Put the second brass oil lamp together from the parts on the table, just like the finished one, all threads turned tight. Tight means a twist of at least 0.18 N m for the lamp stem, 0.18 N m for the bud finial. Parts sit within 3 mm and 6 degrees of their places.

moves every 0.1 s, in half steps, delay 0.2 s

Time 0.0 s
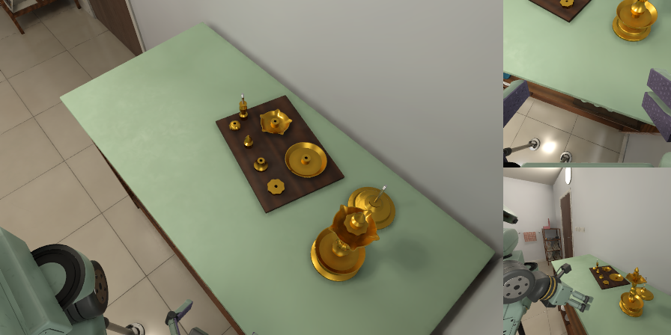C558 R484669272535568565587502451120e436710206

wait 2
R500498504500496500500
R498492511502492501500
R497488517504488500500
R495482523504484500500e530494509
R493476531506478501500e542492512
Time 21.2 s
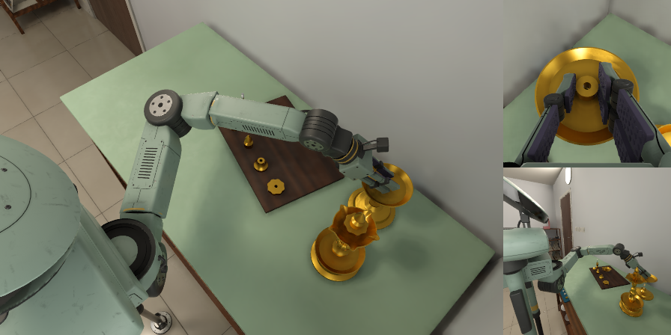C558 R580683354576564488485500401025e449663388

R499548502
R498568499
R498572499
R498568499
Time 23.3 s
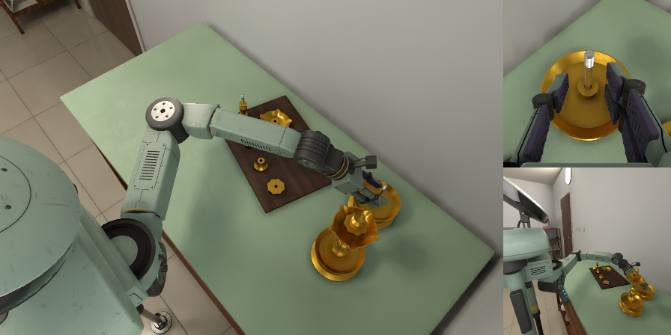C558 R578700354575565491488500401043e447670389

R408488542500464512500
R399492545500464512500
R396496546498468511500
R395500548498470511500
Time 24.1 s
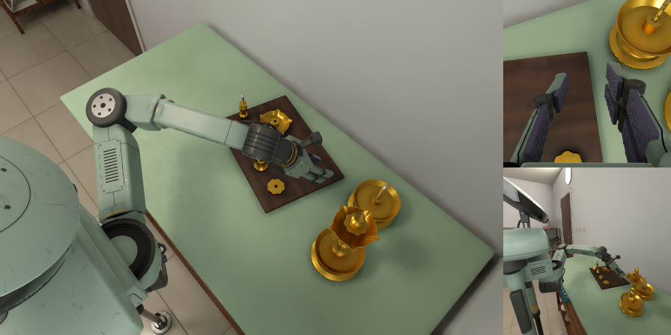C558 R539696371562575522534500406043e417657385

R395512548495468511500
R402514545494466510500
R413518538494468510500e444486465
R429520531495474508500
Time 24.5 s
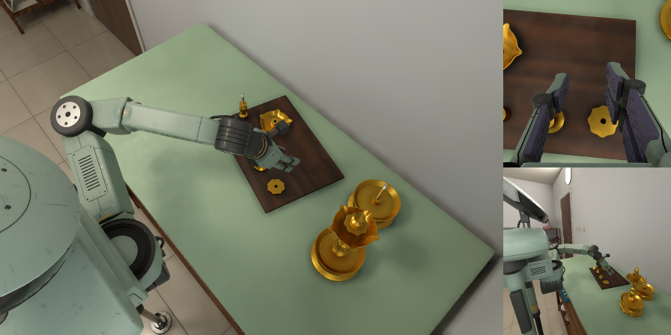C558 R518698381551580532553500415043e400656378

R449516522497486505500
R473510514
R490506505
hold
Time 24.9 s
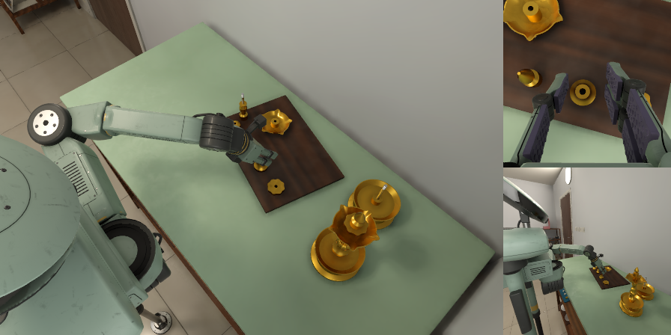C558 R505701386542583536566499425043e390655372

hold
R500516500
R500532500
R500538500
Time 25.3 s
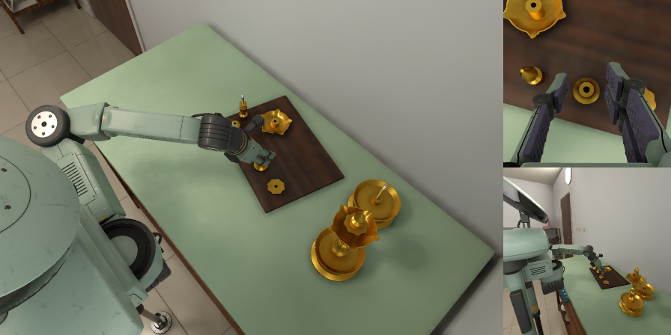C558 R504702387542583536566500425043e388656371

R500534500
R500526500
R498518499
R498510499
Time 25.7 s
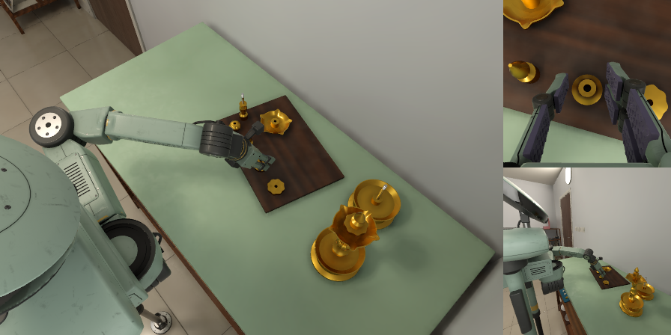C558 R504709387542583536566500425043e388659372

hold
hold
hold
R502500501500500500460
R502500501500500500460
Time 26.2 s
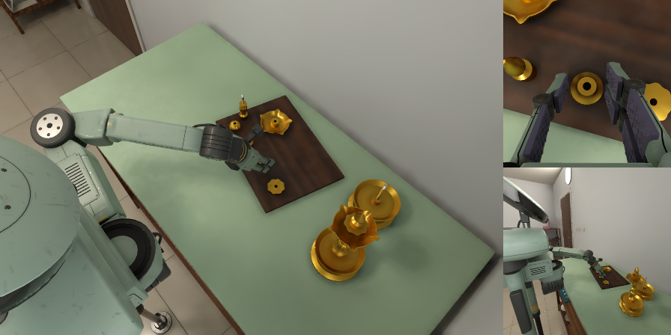C558 R504711386542583536566500425043e388660372

R500500500500500500460
hold
hold
hold
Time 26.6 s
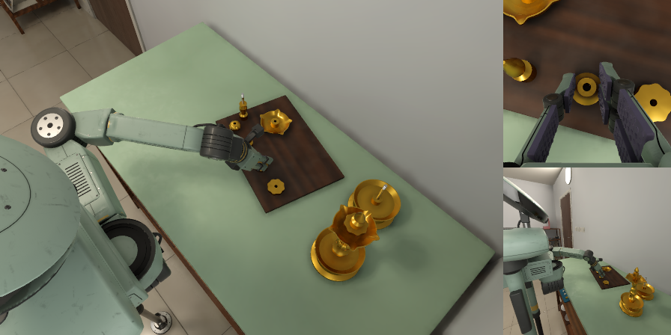C558 R504711387542583536566500425025e388660372

hold
hold
hold
hold
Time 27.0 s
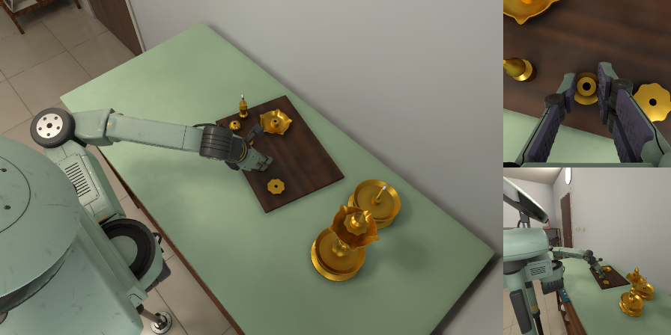C558 R504711386542583536566500425024e388660372

R504480498502502501500
R511456493502504501500
R531436484500510500500
R553428476500516500500
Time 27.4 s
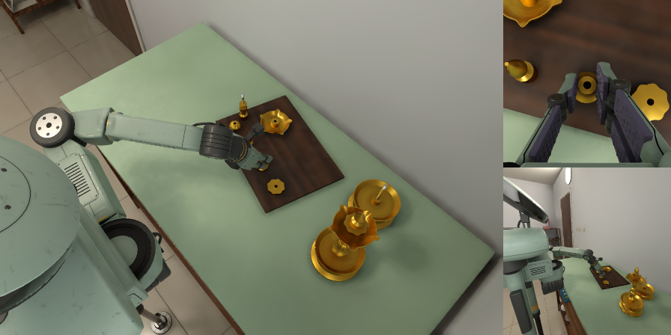C558 R505708386542583536565500424016e388659372

R550446480500514500500
R526474488500508500500
hold
hold
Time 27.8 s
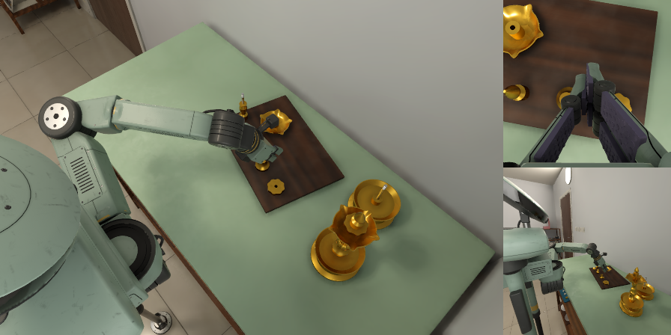C558 R513696382545583533558500419000e396653375

R497492501495500508540
R493486503488502516540
R489486507484504523540
R483494513480504528540
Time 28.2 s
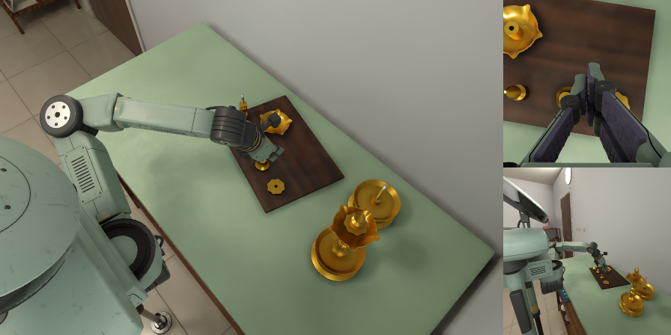C558 R513695382542585530558500418002e397652375

R480504513480506532540
R478518512480506532536
R478532512479506534500
R478540512481504531500
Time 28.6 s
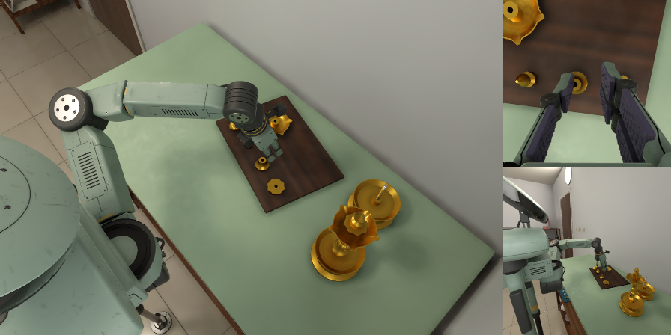C558 R510694384528594518555500417031e403648377

R485542509485502524500
R489540507490502515500
R495524504
hold
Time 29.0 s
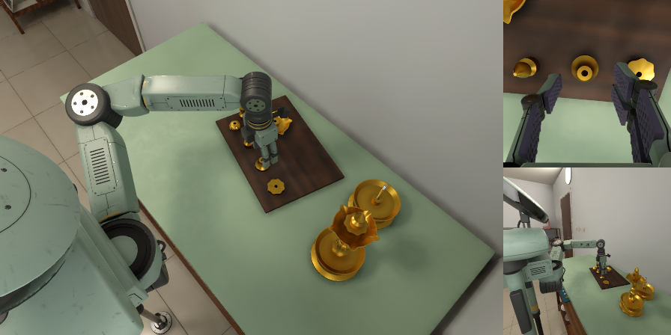C558 R506702387507600503552499415058e411648380

hold
hold
R500520500
R500540500
R500548500
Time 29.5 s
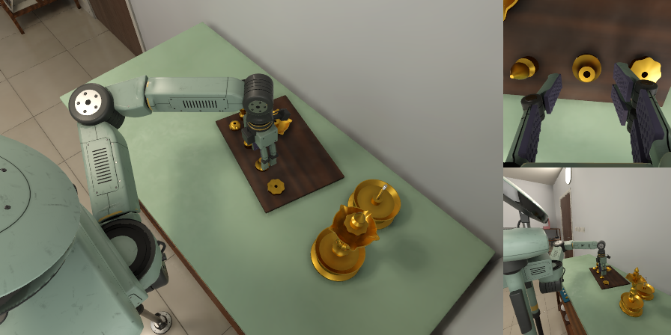C558 R505704387505600503552500414058e412649380

R500542500
R500532500
R500522500502500501500
R500512500
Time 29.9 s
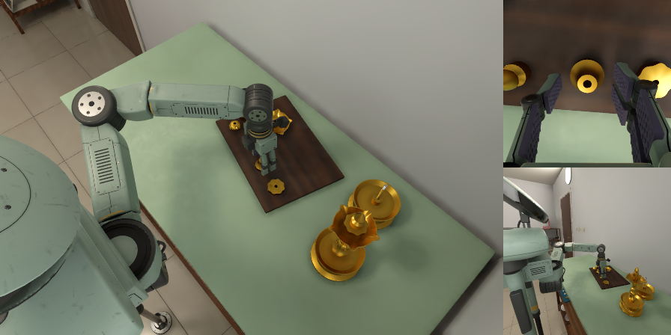C558 R505713387505600503552500414058e412653382

hold
hold
R500500500500500500460
R500500500500500500460
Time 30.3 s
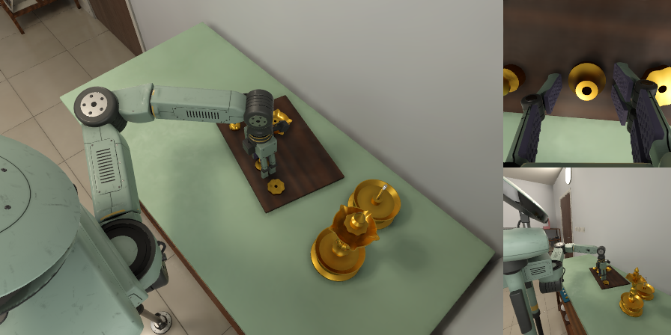C558 R505716387504600503552501414058e412654382

R500500500500500500460
R500500500500500500460
R500500500500500500460
R500500500500500500490
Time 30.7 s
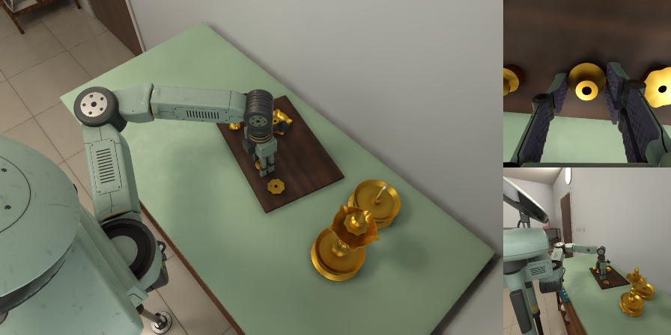C558 R505716387504600503552501414043e412654382

R500500500500500500490
R500500500500500500490
hold
hold
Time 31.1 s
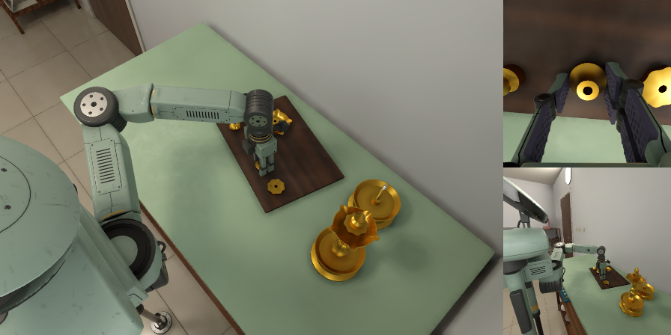C558 R505716387504600503552501414040e412654382

hold
hold
R507474497
R516448493
R538428484
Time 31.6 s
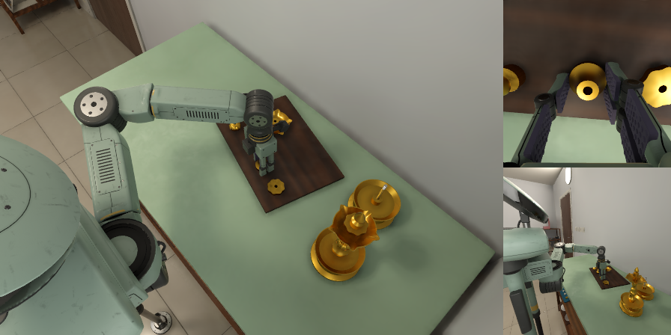C558 R505716387504600503552501414040e412654382

R559420473
R579424464e585482511
R589432459498500499500e598498514
R595446458e603494508
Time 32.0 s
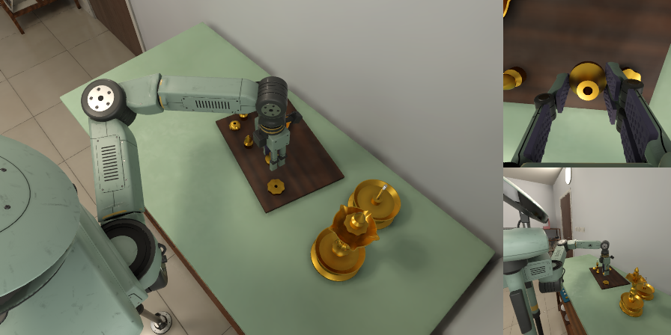C558 R514701383504600503552501414040e419647382

R596452456
R597458457
R600462456
R601470455
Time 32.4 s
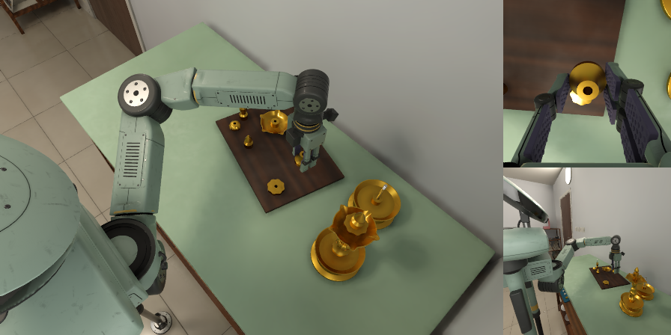C558 R534690374504600502552500414040e440645383

R603472451
R605476452
R604482454
R603488456
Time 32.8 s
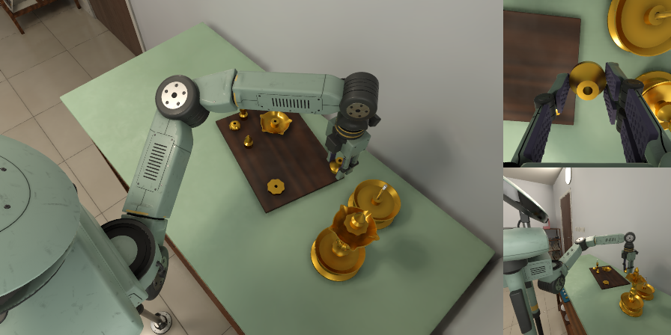C558 R555684365504600502552500414040e462641378

R596494459
R578502466
R556508474
R529506487
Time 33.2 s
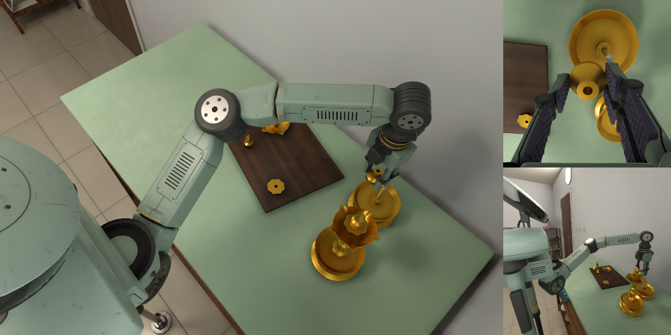C558 R575682356504600502552500414040e483641368

R510502499
hold
hold
R500500500
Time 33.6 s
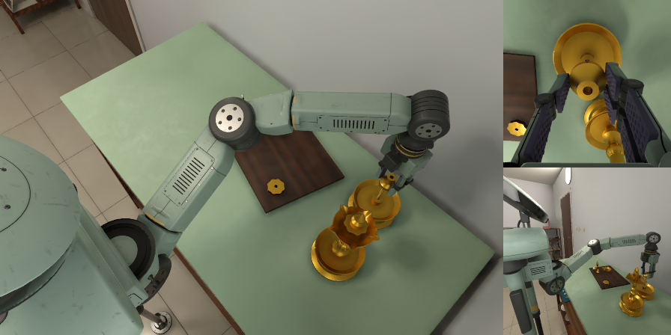C558 R581683354505600503552500414040e491642363

R500504500
R500508500
R500510500
R500510500
R498510499
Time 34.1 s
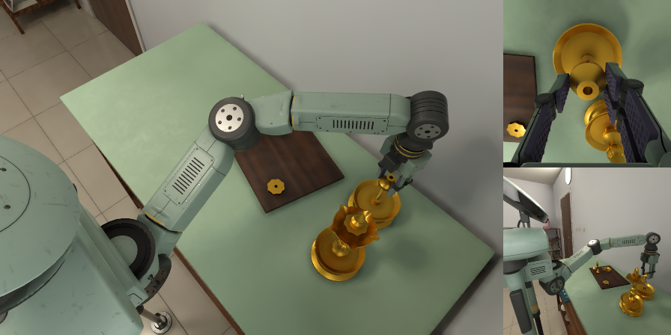C558 R581684354505600503552500414040e490642364

R498510499
hold
hold
hold
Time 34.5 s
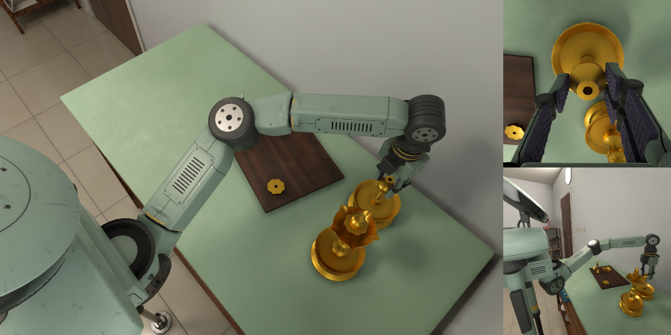C558 R581686354505600503552500414040e490643364

R500518500
R500538500
R500556500
R500556500
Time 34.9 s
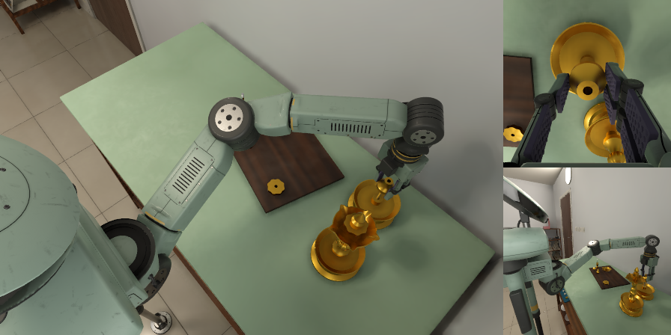C558 R581689353505600503552500414040e490644365

R500552500
R500540500
R500524500
R500514500500500500518
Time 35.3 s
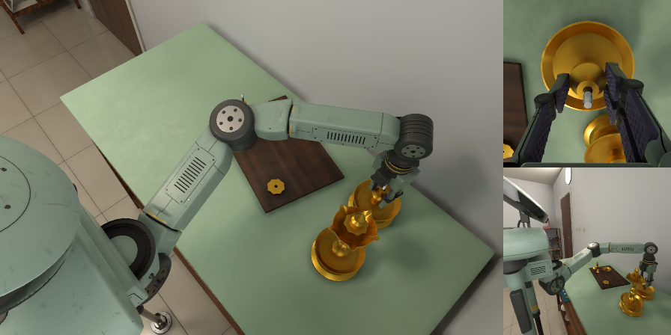C558 R581700353505600503552500414040e489649368

hold
R500502500
hold
hold
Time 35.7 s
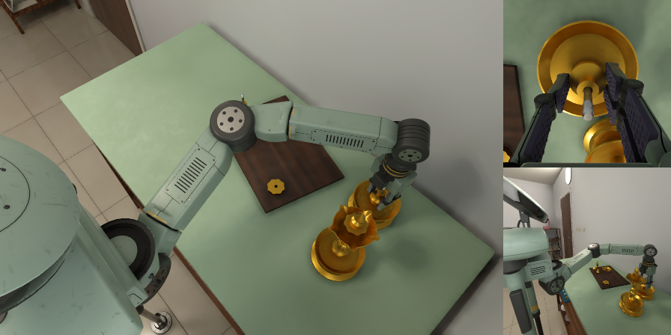C558 R581702353505600503552500414040e489650368

hold
hold
hold
hold
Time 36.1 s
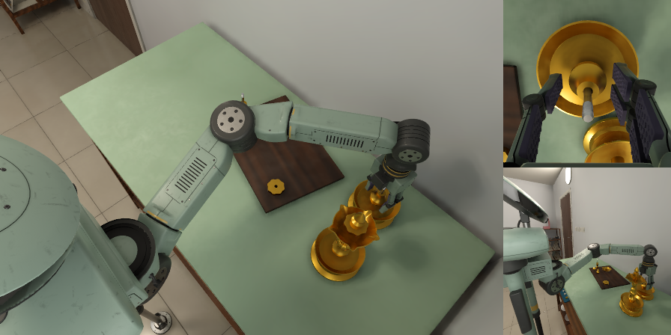C558 R581703353505600503552500414058e489650368

hold
R500474500
R499444502
R491414506503498495500
R476408516505494492494
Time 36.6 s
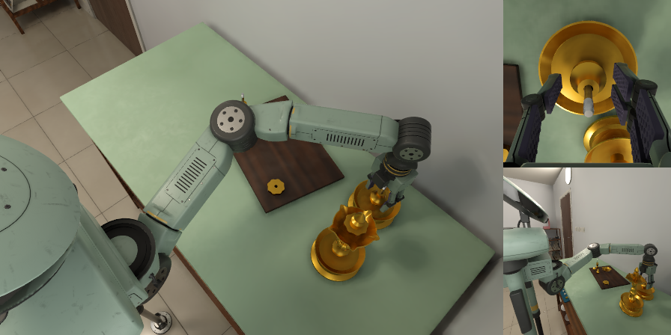C558 R581699354505600503552500414058e489650368

R453420534511492486500e431470528
R429444550515490479500e403494553
R415464560515488479500e390518563
R410474564513488480500e385518556
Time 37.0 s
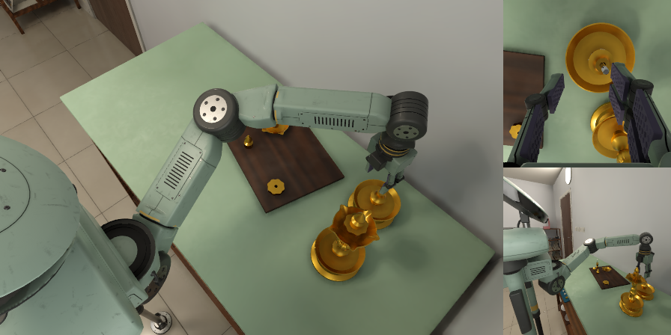C558 R574683358512599509555500417052e482642369

R409486566513490482500e381512544
R407492567512490484500e376508533
R404498567511490486500e376512524
R408504565511492486500e379518517
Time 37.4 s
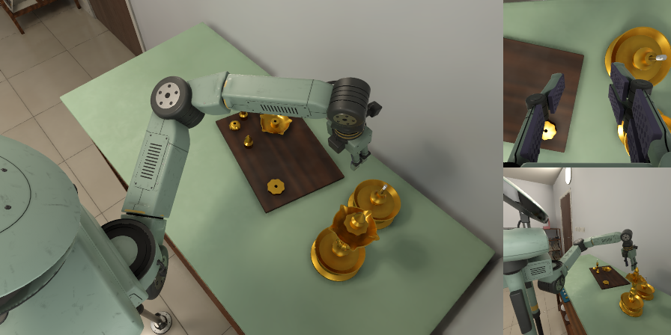C558 R555678371526594521562500421052e459644380

R408508565513492487500e382524509
R408512565513492487500e383532503
R408514565512492489500
R408518565512492489500
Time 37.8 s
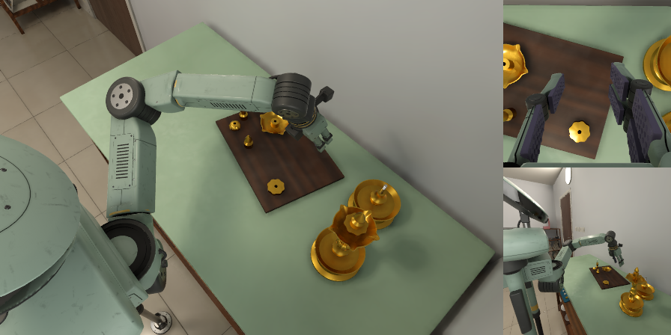C558 R536678385535589531567500425052e432648384

R409522563513492487500
R408526565513492487500
R408530565513492487500
R413534561515492488500
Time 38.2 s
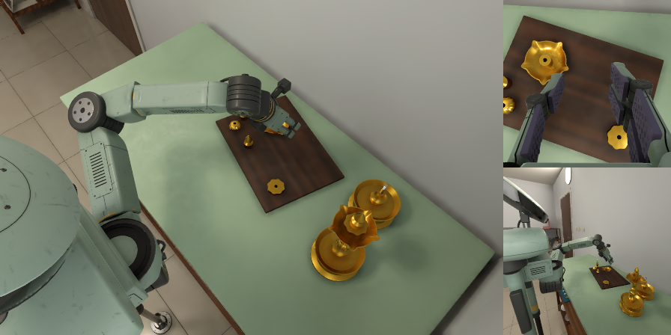C558 R517682398541582541570500429052e408657382

R414540559516490486500
R413546561516490486500
R421552555516490486500
R428560552516490489500
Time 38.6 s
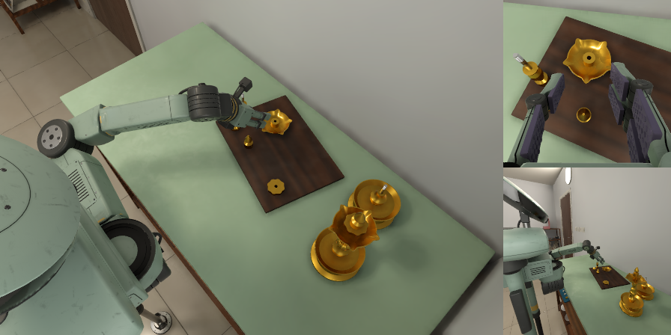C558 R498690411546573551575500434052e386671373

R445556539511494493500
R460546527
R480526513
R492510505
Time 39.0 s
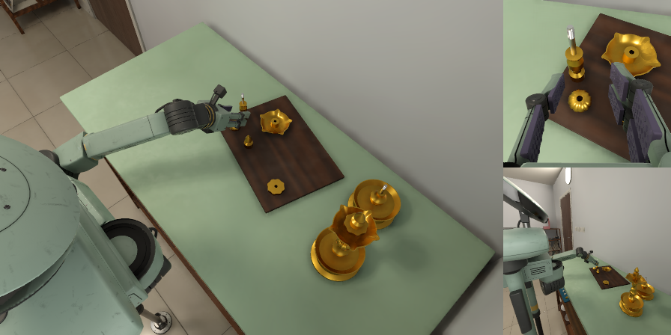C558 R485701420548564560578500437052e373687361

hold
hold
R501518498
R503536499
R502544501
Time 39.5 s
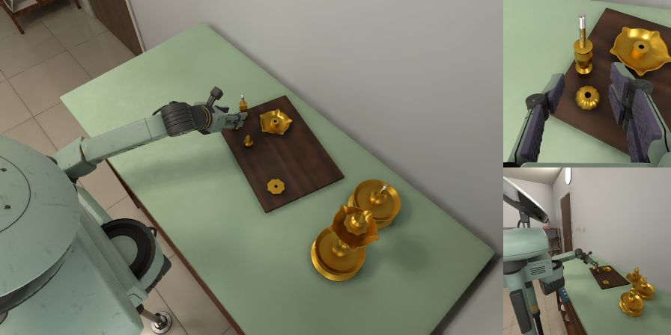C558 R483703421548564560578500437052e371689359

R500540500
R499532497
R501520498
R500510500
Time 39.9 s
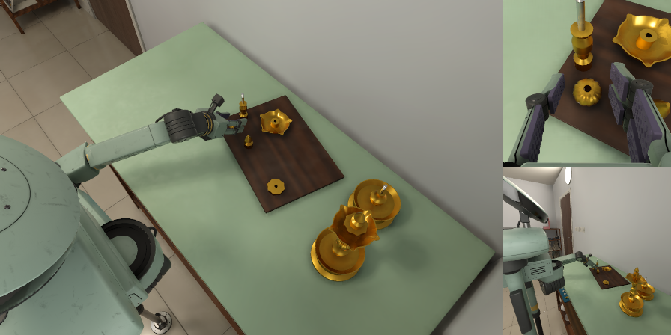C558 R483711422548564560578500437052e371695358

hold
hold
hold
R500500500500500500460
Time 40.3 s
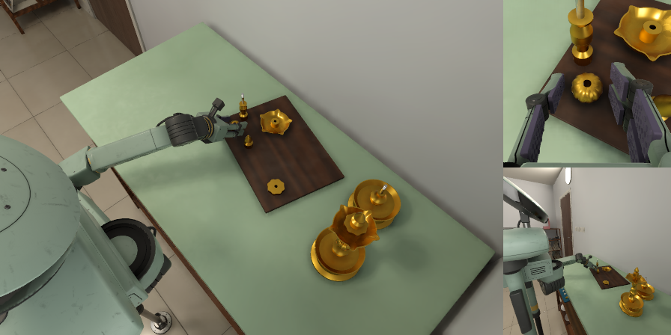C558 R483714421548564560578500437052e371696357

R500500500500500500460
R500500500500500500460
R500500500500500500460
R500500500500500500462
hold
